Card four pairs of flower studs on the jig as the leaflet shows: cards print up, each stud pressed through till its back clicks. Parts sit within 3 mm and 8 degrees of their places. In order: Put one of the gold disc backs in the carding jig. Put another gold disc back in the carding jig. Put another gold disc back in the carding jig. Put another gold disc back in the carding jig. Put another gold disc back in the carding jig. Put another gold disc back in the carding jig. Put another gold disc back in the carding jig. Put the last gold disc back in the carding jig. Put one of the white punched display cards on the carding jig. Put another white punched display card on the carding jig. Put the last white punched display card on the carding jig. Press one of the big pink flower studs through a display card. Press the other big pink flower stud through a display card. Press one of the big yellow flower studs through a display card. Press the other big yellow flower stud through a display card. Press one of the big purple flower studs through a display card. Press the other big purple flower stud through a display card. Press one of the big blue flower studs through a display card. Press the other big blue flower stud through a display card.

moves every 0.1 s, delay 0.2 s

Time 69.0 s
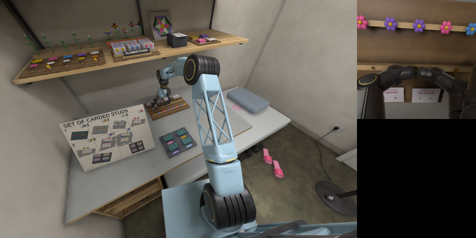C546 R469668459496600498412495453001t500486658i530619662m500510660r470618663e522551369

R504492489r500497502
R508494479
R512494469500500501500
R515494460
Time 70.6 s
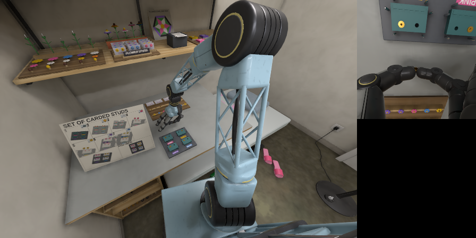C546 R492662393494600498413493452000t500486658i530620662m500510660r470615664e538511322

R508497448
R500497449499500501500
R493497454498501501500
R490499462
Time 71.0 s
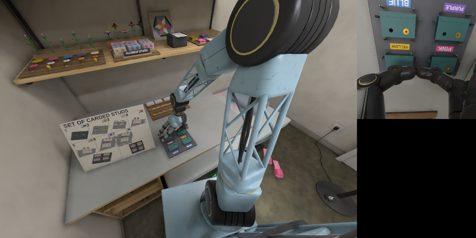C546 R496662374494600498413493452000t500486658i530620662m500510659r470615664e539506309

R490503474
R493509484499501500500
R496511493
R498509497
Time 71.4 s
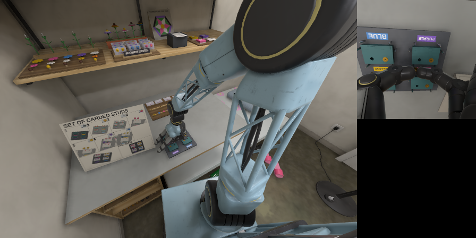C546 R493662356493600497412492453000t500486658i530620662m500510659r470615664e537503299

R500505500
hold
hold
R500500500
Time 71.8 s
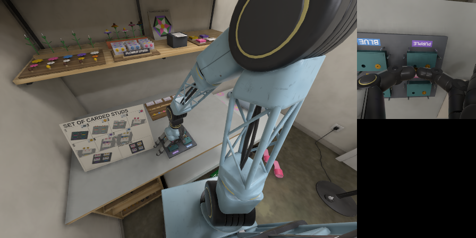C546 R492666355493600496412492453000t500486658i530620662m500510659r470615664e536504302

hold
R500501500
R501503500
R501504500
R500504499
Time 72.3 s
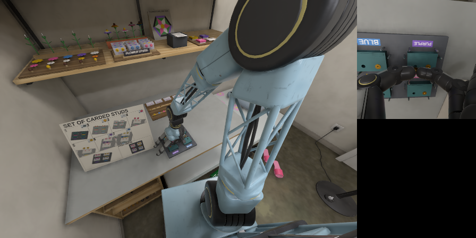C546 R492666355493600496412492453000t500486658i530620662m500510659r470615664e536504302

R500504499
R500504500
hold
R500501500
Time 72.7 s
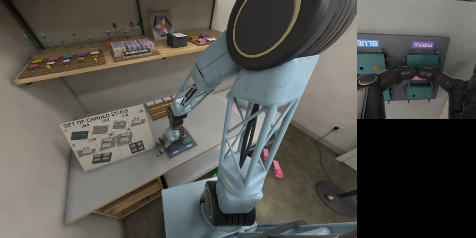C546 R492668355493600496412492453000t500486658i530620662m500510659r470615664e536504304

R500500500
hold
hold
hold
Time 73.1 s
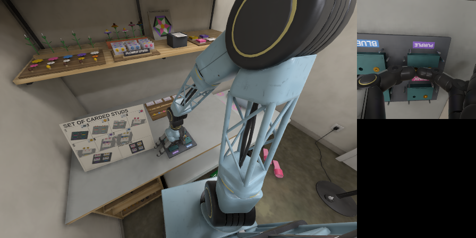C546 R492668355493600496412492453000t500486657i530620662m500510659r470615664e536504304

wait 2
Rm500499500
Rm500499500
Rt500499500m500501500
hold
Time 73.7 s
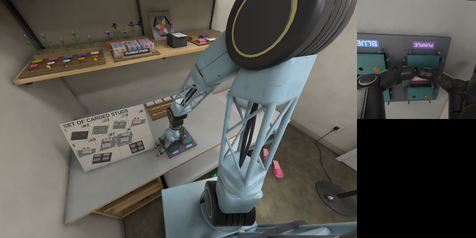C546 R492668355493600496412492453000t500486658i530620662m500510660r470615664e536504304

Rt500498500m500502500
Rt500498500m500502500
Rt500495500m500504500
Rt500493500i500502498m500506500r500504497
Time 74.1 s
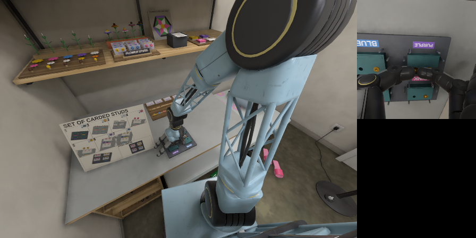C546 R492668355493600496412492453002t500485657i530620662m500511660r470615664e536504304

Rt500492500i500504497r500506495
Ri500504496r500507494
Rt500497501r500506495
Rt500501500i500503497
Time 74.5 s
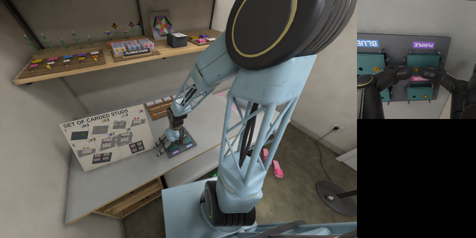C546 R492668355493600496412492453015t500478657i530621660m500517660r470620660e536504304

Rt500503500r500503498
R500499500t500503500
R500498500
R500498500
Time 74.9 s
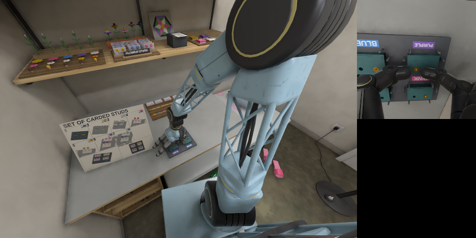C546 R492668355493600496412492453015t500479657i530624657m500517660r470625657e536504304

hold
hold
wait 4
R500494500
R500488500
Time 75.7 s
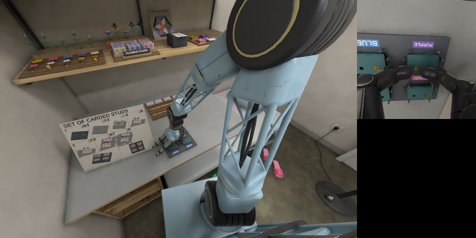C546 R492668355493600496412492453014t500480657i530624657m500517660r470625657e536504304

R501482505
R503480512
R507484525500499500500
R510490538
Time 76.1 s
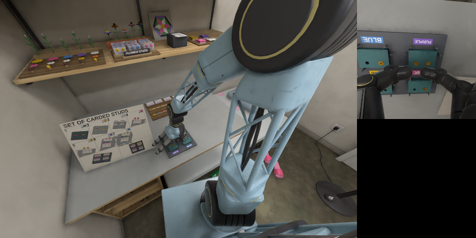C546 R493661357493600496412492453014t500480657i530624657m500517660r470625657e537503298

R508495548
R504497550
R498499550
R493500551
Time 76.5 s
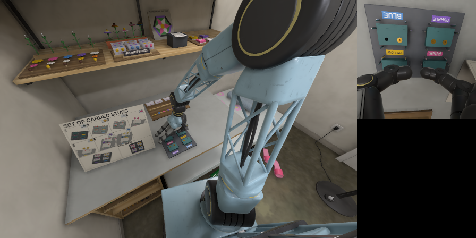C546 R496657376493600496412492452014t500480657i530624657m500517660r470625657e539506308

R489500550501501499500
R486500549
R482501548
R480502548501500499500
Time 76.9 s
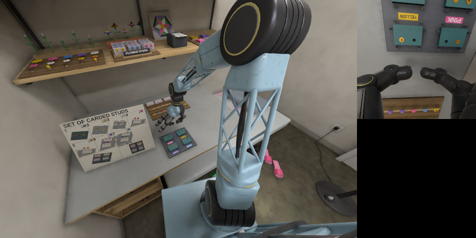C546 R492657398493600496412492453014t500480657i530624657m500517660r470625657e538512325

R478503547
R477503546
R475503545502500500500
R473503544
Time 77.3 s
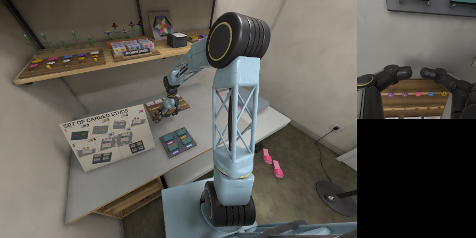C546 R484658416494600496412493453014t500480657i530624657m500517660r470625657e535519337

R472504543
R472505543501500500500
R472504541
R472504539
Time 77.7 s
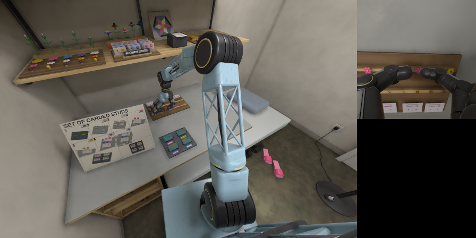C546 R473659435495600497412494453014t500480657i530624657m500517660r470625657e529530351

R477505534
R481507527
R488509517
R493510509501500500500
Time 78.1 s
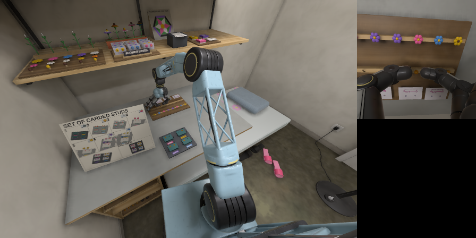C546 R463661451495600497412494454014t500480657i530624657m500517660r470625657e521543362

R497509504
R499507501501500500500
hold
hold
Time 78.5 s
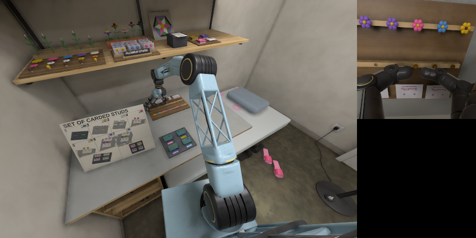C546 R460666455495600497412494454014t500480657i530624657m500517660r470625657e518550367

hold
hold
R500502500
R500504500
R500506500
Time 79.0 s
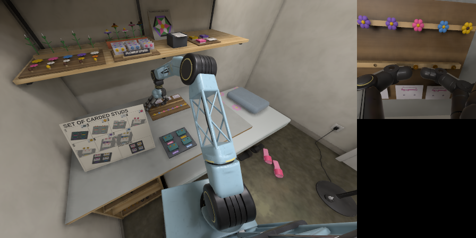C546 R460666455495600498412495454014t500480657i530624657m500517660r470625657e518549367

R500506500
R500505500
hold
hold
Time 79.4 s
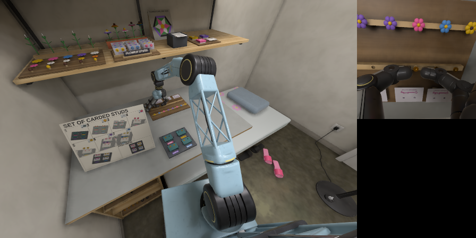C546 R460669455495600498412495454014t500480657i530624657m500517660r470625657e518551367

Rt500501500m500499500
Rt500504500m500495500
hold
Rt500504500m500495500
Rt500504500m500495500
Rm500495500
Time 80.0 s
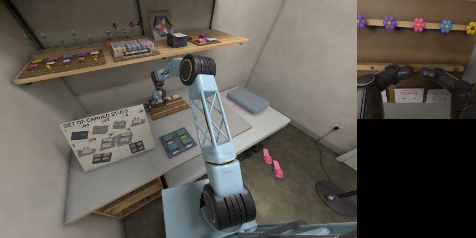C546 R460669455495600498412495454008t500482658i530624657m500514660r470625657e518551367

Rt500504500m500495500
Rt500501500m500500501
R501501500i500498502m500498499r500498501
Rt500499499i500495504r500497503
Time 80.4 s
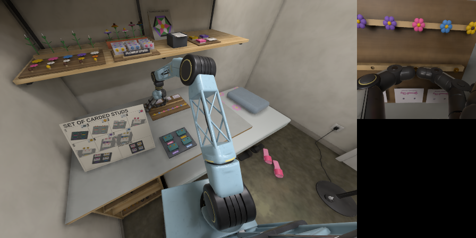C546 R460669455495600498412495454001t500486658i530624657m500510660r470625657e518551367

Ri500494505r500497503
Ri500494505r500494505
Rr500497503
Ri500497502
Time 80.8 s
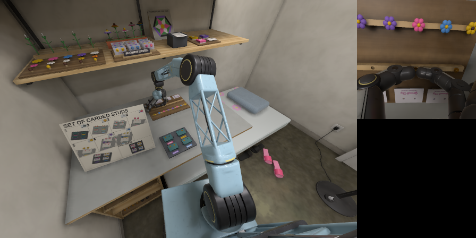C546 R460669455495600498412494454001t500486657i530619661m500509660r470623659e518551367

Rm500499499
Ri500499501
R500499500
R500497500
R500494500
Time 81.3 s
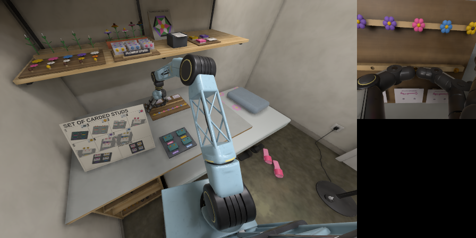C546 R460669455495600498412495454001t500485657i530616664m500510660r470618663e518551367

R500491500
R500489499t500501500
R501488498
R507488490
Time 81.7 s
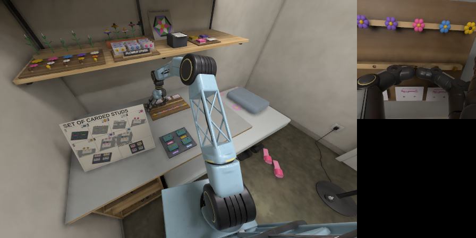C546 R460667455495600498412495454001t500485657i530616664m500509660r470618663e518550367

R513490480
R520491470m500498500
R524493463
R527494458499500501500
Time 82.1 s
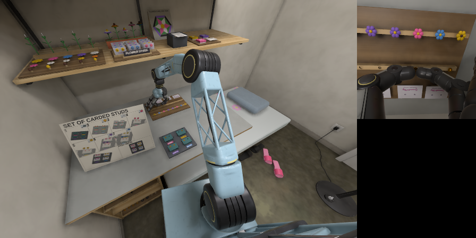C546 R463662450495600498412495454001t500485657i530616664m500509660r470618663e521544363

R529495456
R529495456
R528495456
R529495456
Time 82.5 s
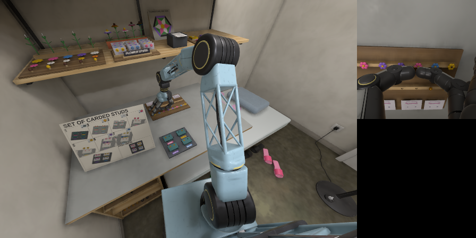C546 R473660433494600498412494454000t500485658i530616664m500509660r470618663e529530351

R529496456
R529498455498500501500
R529499455
R529500456
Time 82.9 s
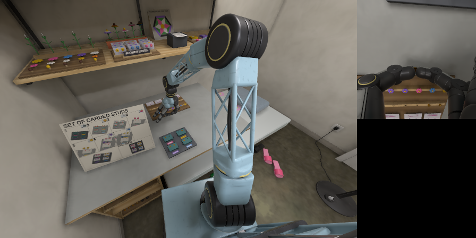C546 R485658414494600498412494453000t500485658i530616664m500509660r470618663e536519336

R529500456
R529501456
R528501456
R527502457
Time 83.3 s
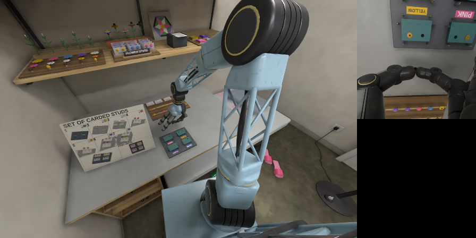C546 R498658394493600497412493453000t500485658i530616664m500509660r470618663e541510321

R527503459499500500500
R523505465499500501500
R518507472
R511510483
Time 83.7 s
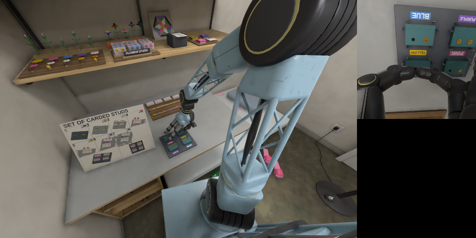C546 R509659376493600497412492453000t500485658i530616664m500509660r470618663e543505306

R505513492
R501512498
R500508500
hold
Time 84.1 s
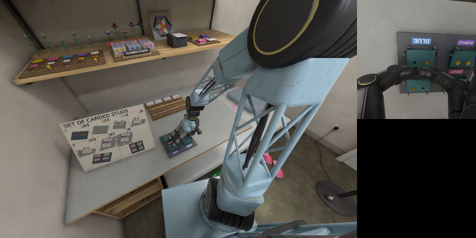C546 R515663367492600497412491453000t500485658i530616664m500509660r470618663e544504303

hold
hold
R501501500
R501503499
R501504499
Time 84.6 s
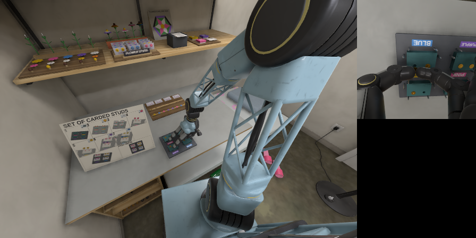C546 R515666367492600496412491453000t500485658i530616664m500509660r470618663e545504305

R500505499
R500504499
R500503500
R500502500
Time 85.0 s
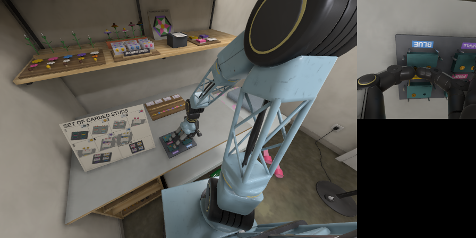C546 R515667367492600496412491453000t500485658i530616664m500509660r470618663e545505306

hold
hold
hold
hold
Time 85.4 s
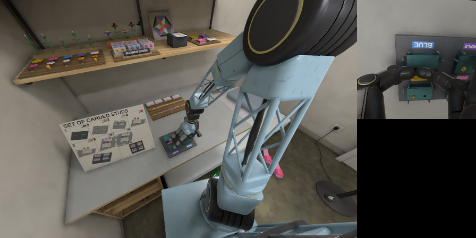C546 R515668367492600496412491453000t500485657i530616664m500509660r470618663e545505307

R500500500
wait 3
Rm500499499r500501499
Rt500500501m500499500r500501500
Rt500499500m500501500
Rr500501499
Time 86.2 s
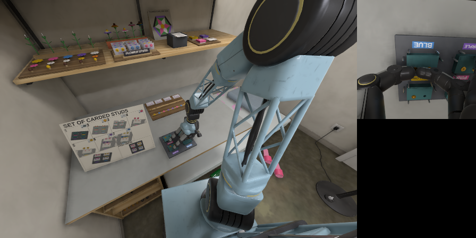C546 R515668367492600496412491453000t500485657i530616664m500509660r470617663e545505307

Rt500498500m500502500
Rt500497500m500502500r500499501
Rt500493500i500501500m500506500r500500501
Rt500492501i500504496m500508500r500503497
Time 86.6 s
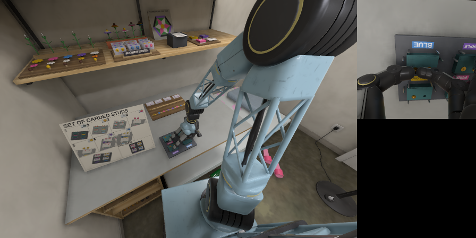C546 R515668367492600496412491453003t500484657i530616664m500510660r470618663e545505307

Rt500492501i500506495r500505496
Rt500494501m500504500
Rt500495501i500503497
Ri500505496r500505496
